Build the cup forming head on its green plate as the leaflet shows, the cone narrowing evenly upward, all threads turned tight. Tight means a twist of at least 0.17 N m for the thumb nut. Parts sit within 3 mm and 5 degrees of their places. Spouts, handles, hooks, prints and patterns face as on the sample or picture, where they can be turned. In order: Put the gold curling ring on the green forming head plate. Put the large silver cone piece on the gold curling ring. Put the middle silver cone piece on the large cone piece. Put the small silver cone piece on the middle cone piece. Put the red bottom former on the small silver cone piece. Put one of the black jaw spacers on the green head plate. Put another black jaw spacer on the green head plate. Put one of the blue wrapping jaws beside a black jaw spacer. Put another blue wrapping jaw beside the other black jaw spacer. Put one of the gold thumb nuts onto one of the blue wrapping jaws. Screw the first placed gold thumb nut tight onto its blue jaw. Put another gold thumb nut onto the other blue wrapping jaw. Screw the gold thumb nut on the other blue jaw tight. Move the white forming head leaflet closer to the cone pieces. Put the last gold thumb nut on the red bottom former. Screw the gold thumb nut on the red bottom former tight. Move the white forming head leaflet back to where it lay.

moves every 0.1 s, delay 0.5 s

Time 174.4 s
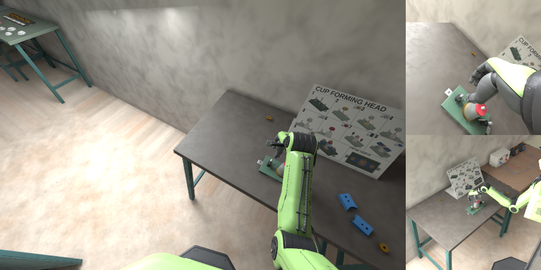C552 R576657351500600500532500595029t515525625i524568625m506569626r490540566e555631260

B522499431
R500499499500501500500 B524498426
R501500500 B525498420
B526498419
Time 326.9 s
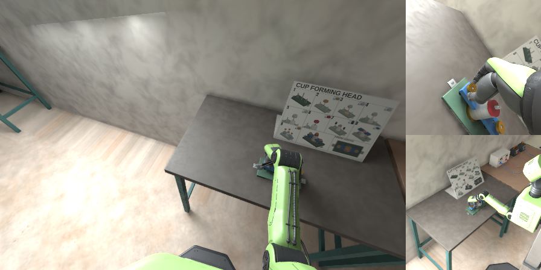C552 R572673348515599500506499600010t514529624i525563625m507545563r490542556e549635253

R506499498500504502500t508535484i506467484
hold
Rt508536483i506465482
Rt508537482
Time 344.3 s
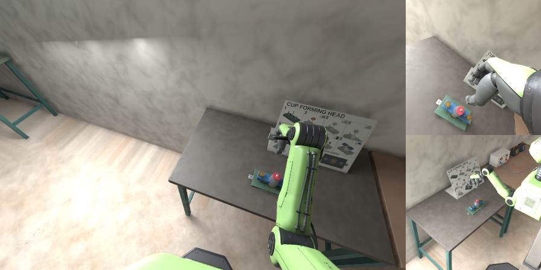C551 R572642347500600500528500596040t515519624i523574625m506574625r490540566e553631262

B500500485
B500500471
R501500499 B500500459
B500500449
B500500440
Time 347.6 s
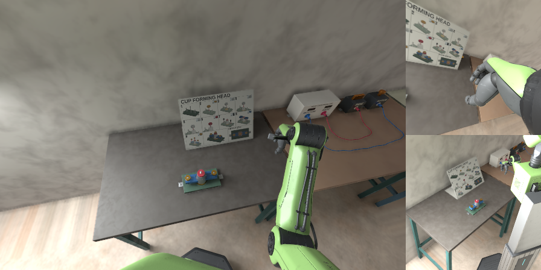C551 R571642348500600500528500596040t515519624i523574625m506574625r490540566e552630268

B556503555
B548503547
B539502538
B529501529
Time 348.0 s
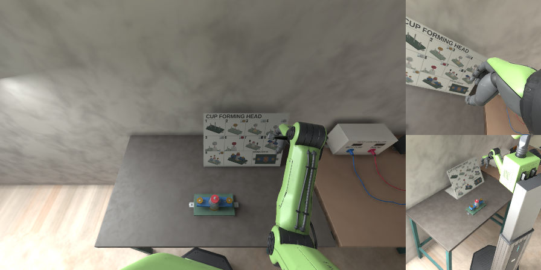C552 R571642348500600500528500596040t515519624i523574625m506574625r490540566e552630267

R500498496 B519501517
hold
hold
R500498497500500500500
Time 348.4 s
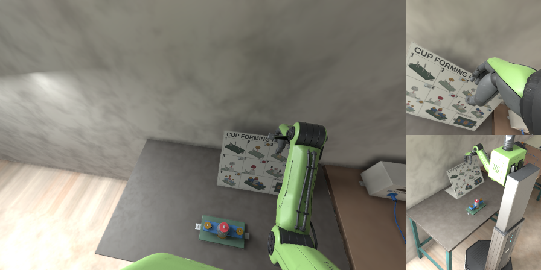C552 R571642347500600500528500596040t515519624i523574625m506574625r490540566e553630264

hold
hold
hold
hold
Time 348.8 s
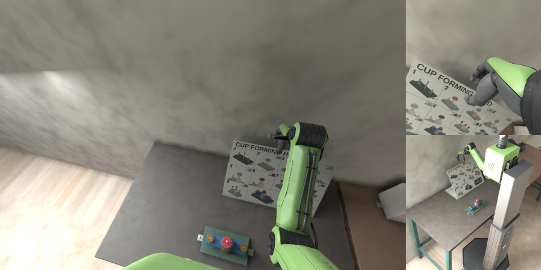C552 R572642347500600500528500596040t515519624i523574625m506574625r490540566e553630261

hold
hold
R502502502498500500500
R505504506495499500500
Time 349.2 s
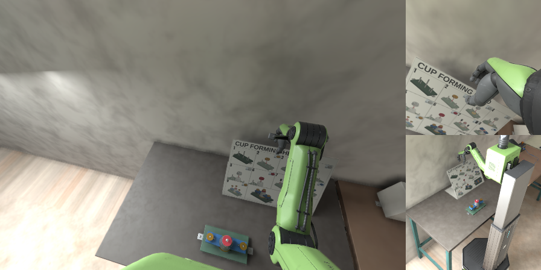C552 R572642347500600500528500596040t515519624i523574625m506574625r490540566e553630262

R509506509492498499500
R512507511489498499500
R515507512487497499500
R517505511485497500500
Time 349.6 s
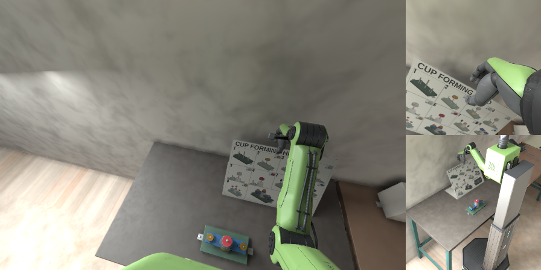C551 R572642348500600500528500596040t515519624i523574625m506574625r490540566e554630263

R516503508486497500500
R514501506488498500500
R510500503491498500500
R507498502494499500500
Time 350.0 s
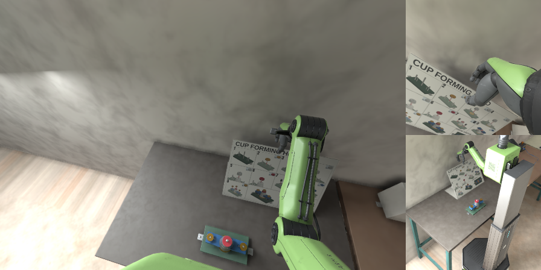C552 R576645351501599487526513596040t515519624i523574625m506574625r490540566e557625271

hold
hold
hold
R499507496t500504500i500497500m500496500
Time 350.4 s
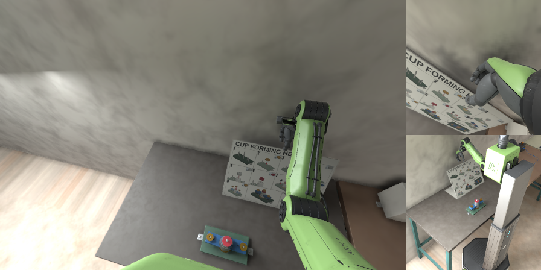C552 R582646353501595468522531593040t515519624i523574625m506574625r490540566e562617280

R498513491t500505500i500496500
R497519488i500496500m500496500
R497521487t500501500i500501500m501500500
R498521489t501510498i500496499m500496499r500500499
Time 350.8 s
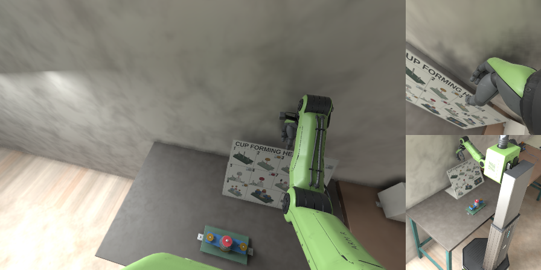C552 R583645353501594465521534592040t515519624i523574625m506574625r490540566e562615282

R498517492t500501500i500498500m500498500r499500500
R499510496t501508498i500496499m500496499r500500499
Rt500496501i500500501m500501501r500500501
Rm500501501
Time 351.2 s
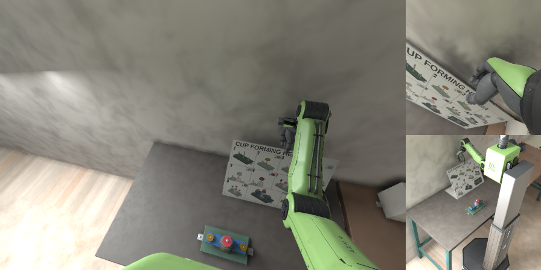C552 R582651350502594465521534592031t515524624i523570625m506570625r490540566e561620277

hold
Rt499503500i500496500m500496500
Ri500494500m500495500
Rt500505500m500495500
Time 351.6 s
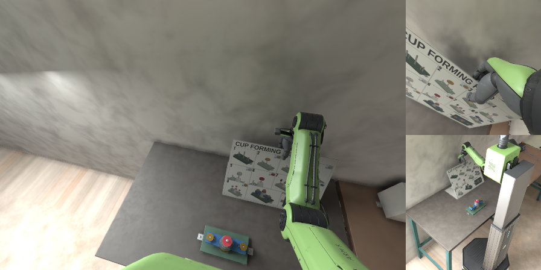C552 R582657347502594465522534592022t516530623i523567624m506567624r490540566e561622274

Rt500504500i500494500m500495500
Ri500494500m500495500
Rt500503501i500494500m500494500
Rt500504500m500494499
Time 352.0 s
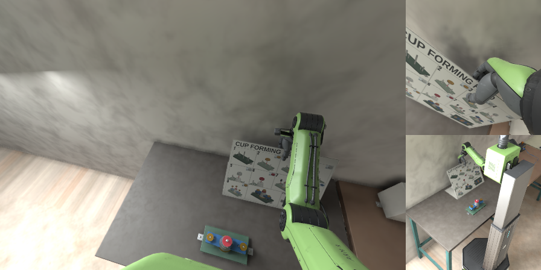C552 R582657347502594465522534591024t515527624i524566626m506566625r490540567e561622274

Rt500505500i500500499m500494499
Rt500506500m500499500
Rt500505500
Rt500505500m500501500
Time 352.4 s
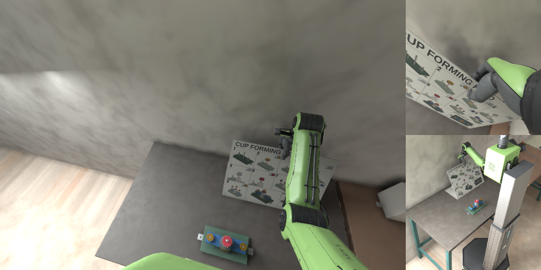C552 R582657347502594465522534591013t515532624i524559626m506560626r490540567e561622274

Rt500501499m500498499r500500499
Rt502517493i499492498m499490496r500500498
Rt504531484i497485494m499483491r500500497
Rt506539476i496481491m498479487r500500497
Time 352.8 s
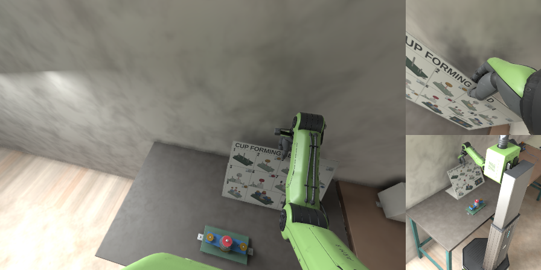C552 R582657347502594465522534591004t515538625i524558625m506556626r490540567e561622274

Rr500500497
Rm503479487r500500497
Rr500500497
Rt506536478i502482492r500500497
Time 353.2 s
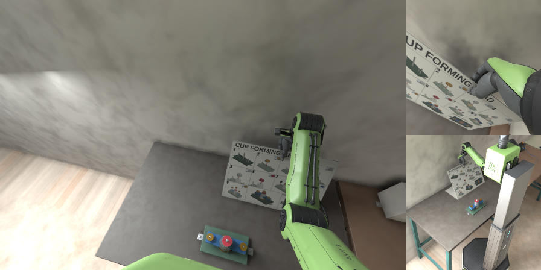C552 R582657347502594465522534591000t515542623i523555624m504555625r490540565e561622274

R500499499
R499497495r500501497
R498494490
R497492485
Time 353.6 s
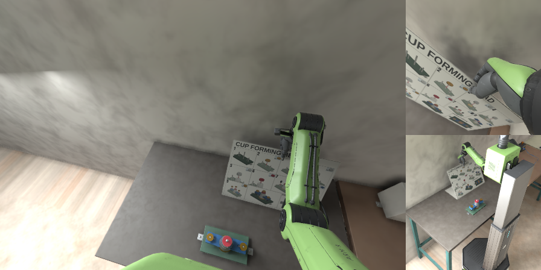C552 R582657347502594465521534592000t514544623i517555624m505555625r490540561e561622274

R496491483500500499500t504535478i498482491r500501499
R496490482
R496489483
R497485487
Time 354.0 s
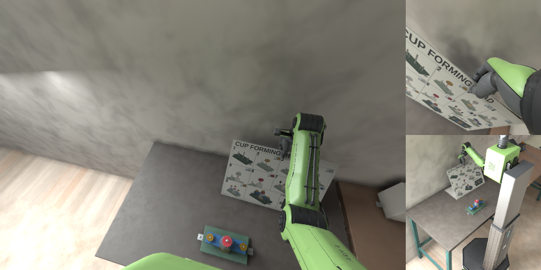C552 R581656345502594465522534591000t515544623i522555624m505555625r490541557e560623272

R498480491499500500500
R499475496
R498474499
R489480504500501503500
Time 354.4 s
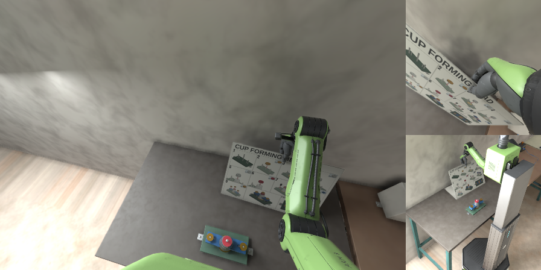C552 R579652338503594465522533592000t516543623i523555624m506554625r490542556e560626267

R478488508501502505500
R469495511502502507500
R465498512502503508500t502536478i497483492m499481488r500501499
R464499512502503509500
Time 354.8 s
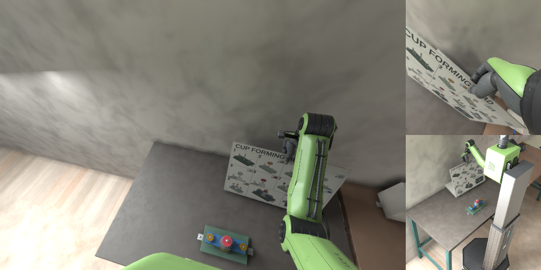C552 R579644336503593465522534591000t516543623i523555624m505554625r490542556e560625269

R466498511501503509500
R472498509501502507500t501538477i493487493
R480497506501502505500
R489498503
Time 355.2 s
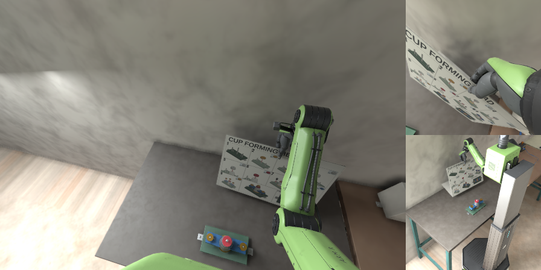C552 R568641340494594467522534592000t517543623i525555624m506553624r490542556e554624273

Rt503537477i496485493
hold
hold
hold
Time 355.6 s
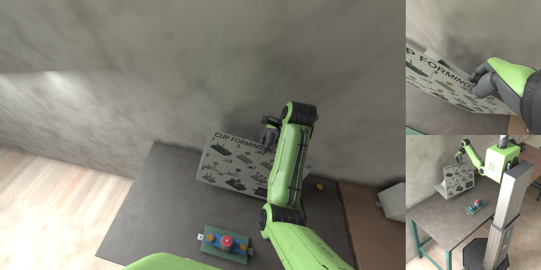C552 R556641343483594469521534591000t515542623i525554624m506554625r490543555e547624275

hold
hold
hold
R499499499
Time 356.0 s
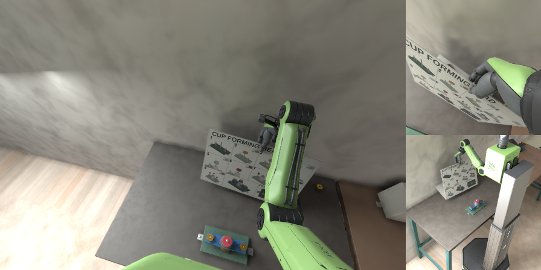C552 R555641344483593469522534591000t516542623i527554624m506554624r490543555e547624275

hold
R498499499500500501500t503537477i492484492m498481489
hold
hold
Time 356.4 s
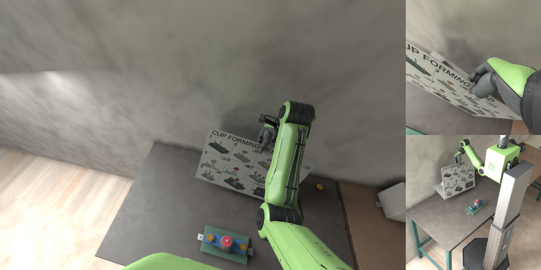C552 R555640344483593469522534591000t516542623i528554624m506554624r490543555e547624275

R499498500
R500502500
R500508500i499481491m498483490
R499514500500500500500
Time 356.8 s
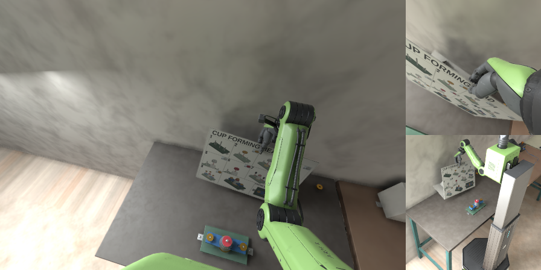C552 R555641343482593469522534591000t515543623i522555624m507554624r490543555e547624275

R499517500
R499517500
R499514500
R500511502t502536478i502481490m499482489
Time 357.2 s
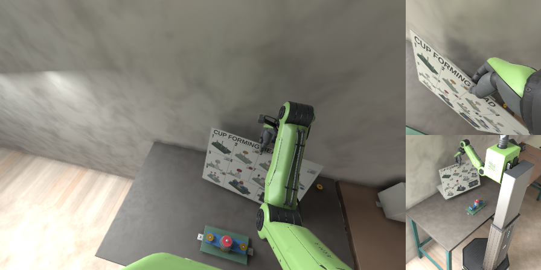C552 R555642343482593469522534591000t516543623i520556624m506553624r490543555e546624274

R501509505
R502507509
R503505512t500536478i498482491
R503504513
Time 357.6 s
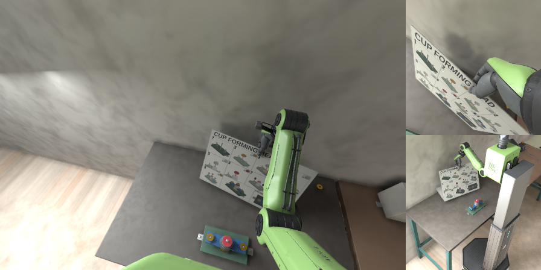C552 R555649344482593469521535591000t516543623i517555624m506553624r490543555e546626272

R502504513501499500500
R502504512i502480490
R502504511501500500500
R503504510
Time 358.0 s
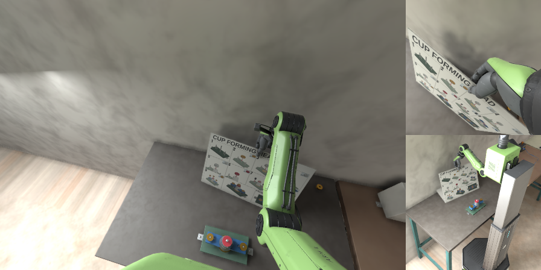C552 R556653347483593469522535591000t516543623i521555624m505553624r490543555e547625273

R503504509500500500500
R502503507
Rt500535479
R500500501
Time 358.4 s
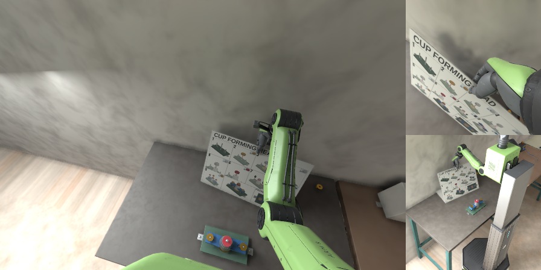C552 R557655352484594469521534592000t515543623i519555624m505553624r490543555e547623276

hold
hold
R499500500500500500500t499519491i501489495m500490495
Rt500501500i500499500m500499500
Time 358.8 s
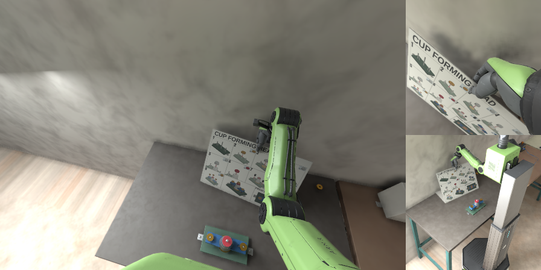C552 R557657355484594469521534591000t515543623i519555624m505553624r490543555e548621278

Rt500498500i499501500m500501500
Rt499498500i499502500m500503500
Rt499497499i499503499m500503499
Rt499490500i500509500m500509499r500499502
Rt500485501i502516501m500514500r500498506
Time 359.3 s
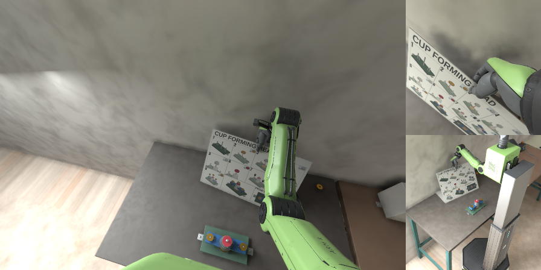C552 R557657355484594469521534591000t515543623i520556624m505553625r490543555e548621278

Ri502511501m501511501r500498508
Ri503503501r500498506
Ri503498500r500499504
Rr500500503
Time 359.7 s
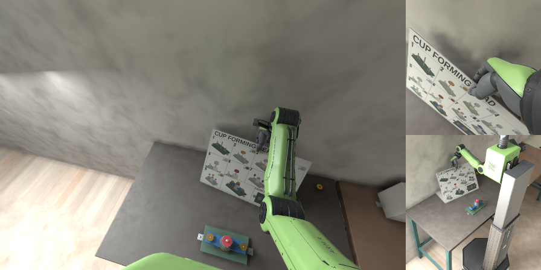C552 R557657355484594469521534592004t515539623i519559624m505557624r490543556e548621278

Rt500499500r500500502
hold
hold
hold
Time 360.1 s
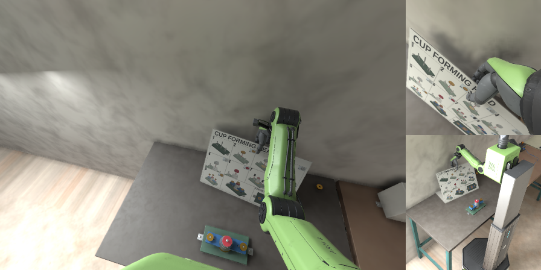C552 R557657355484594469521534592030t515525624i522571625m506569625r490540564e548621278

hold
R501500500
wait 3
R501494503
R501487506
R502480509
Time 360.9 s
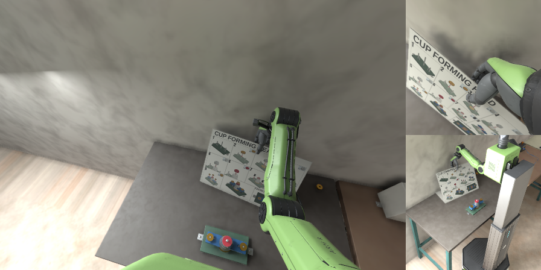C552 R558657355484594469521534591030t515524624i523569625m506569625r490540566e548621278

R502477510
R502479509
R501484506
R501492503
hold
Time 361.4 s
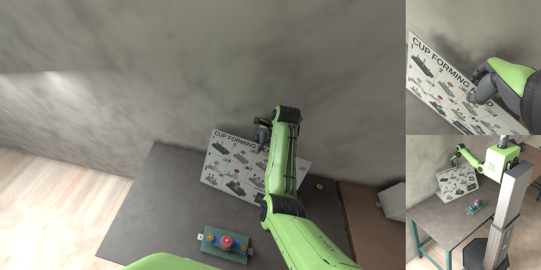C552 R558653357484594469521534592030t515524624i523569625m506569625r490540566e549619281

R500500500
hold
hold
R500498500502499499500
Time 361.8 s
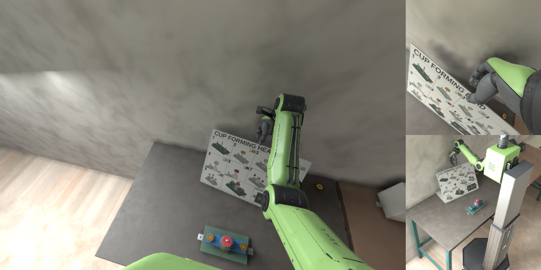C552 R559646360484594469521534591030t515524624i523569625m506569625r490540566e550615285

R500497499505498499500
R499495498508496498500
R499493498510495496500
R499492498512494495500
R498491498513493495500
R498491498513494495500
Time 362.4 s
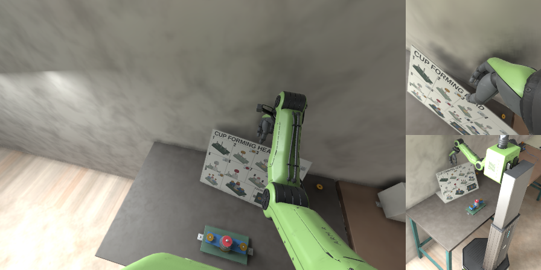C552 R559645360485594469521533592030t515524624i523570625m506569625r490540566e550615285

R499492498512495495500
R499495499509496496500
R499496499505497497500
hold
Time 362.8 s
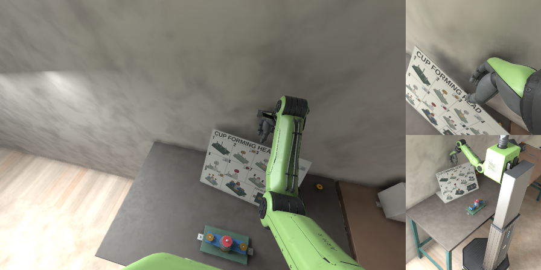C552 R559642360492598484515517597030t515524624i523570625m506569625r490540566e547621278

R500500500501500500500
hold
hold
hold
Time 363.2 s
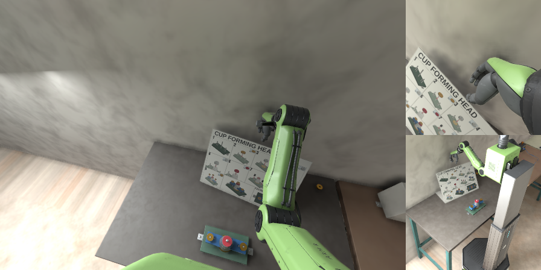C551 R559639360499600499509501600030t515524624i523570625m506569625r490540566e545625273

B495500501
B485500502
B473500506
B463499513
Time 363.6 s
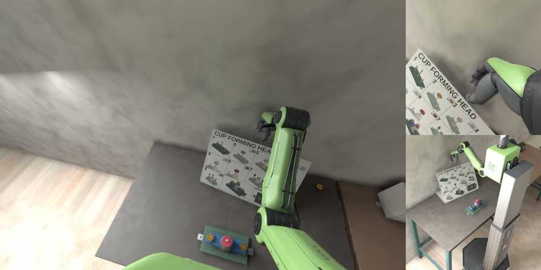C552 R559639360500600500508500600030t515524624i523570625m506569625r490540566e545625273

B454499518
R498498498 B446498518
B439498518
B434497518
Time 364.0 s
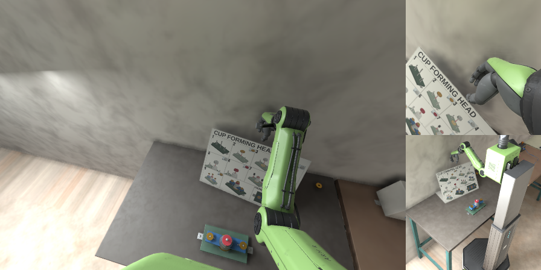C552 R559640359500600500508500600030t515524624i523570625m506569625r490540566e544625269

B431497516
B429497515
B429497513
B431497512
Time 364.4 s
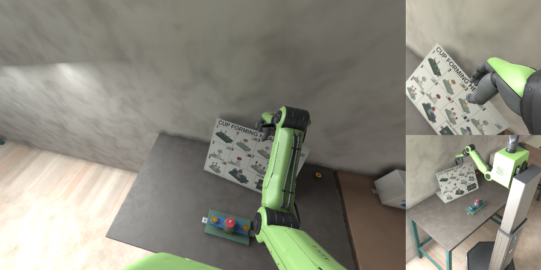C552 R559639360500600500508500600030t515524624i523570625m506569625r490540566e544625270

B436498509
B441498507
B449498506
B457498505
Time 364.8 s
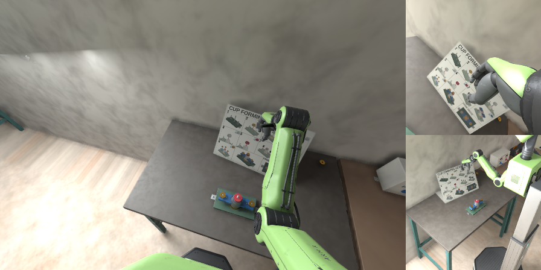C551 R559639360500600500508500600030t515524624i523570625m506569625r490540566e544625270

B468499502
B478499500
B489499499
hold
